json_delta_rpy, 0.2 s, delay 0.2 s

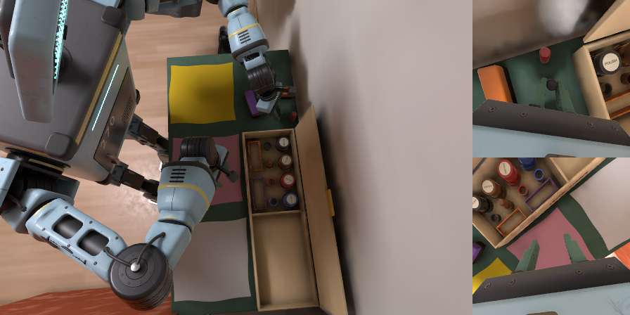R 406 -64 153, 25 -4 -97, -14 -99 0, 50. L 537 231 41, 41 -10 -91, -23 -97 1, 19. Base. Camera 491 -236 1039, -6 26 -96, 97 23 0

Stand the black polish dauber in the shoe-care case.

{"left": {"position": {"x": -0.2, "y": 0.1, "z": 5.5}, "grip": 0.09}}
